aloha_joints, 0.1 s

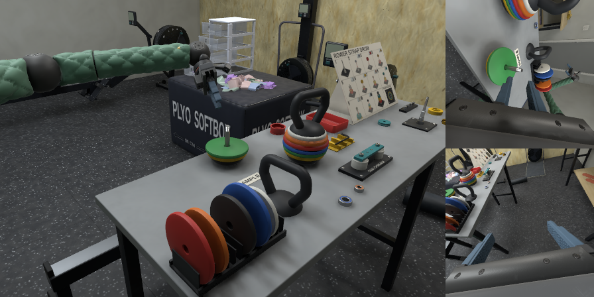R joints -21 49 67 121 -93 85 -16, 469 -739 213, 81 20 -56, 23 -97 -1, 110. L joints 88 30 -83 55 -40 85 -7, 981 136 169, -24 -78 -57, -40 -45 79, 30. Torso joints 529. Camera 302 -635 525, 60 66 -45, 74 -67 1
[1.537, 0.522, -1.457, 0.966, -0.697, 1.489, -0.130, 0.27, -0.368, 0.860, 1.174, 2.104, -1.618, 1.487, -0.277, 1.00, 0.529]

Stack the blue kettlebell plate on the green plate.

[1.556, 0.542, -1.456, 1.096, -0.750, 1.435, -0.185, 0.27, -0.368, 0.861, 1.174, 2.105, -1.618, 1.487, -0.275, 1.00, 0.529]
